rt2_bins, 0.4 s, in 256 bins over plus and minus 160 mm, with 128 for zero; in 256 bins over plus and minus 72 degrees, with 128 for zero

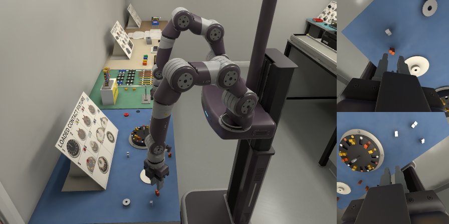R 366 -157 142, 0 1 -100, -52 -85 -1, 14. L 387 301 67, 0 0 -100, 70 -71 0, 26. Base. Camera 374 963 877, -4 -83 -56, -100 5 0

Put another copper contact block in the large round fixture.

0 75 67 117 128 128 128 217 128 128 125 128 128 126 184 128 128 128
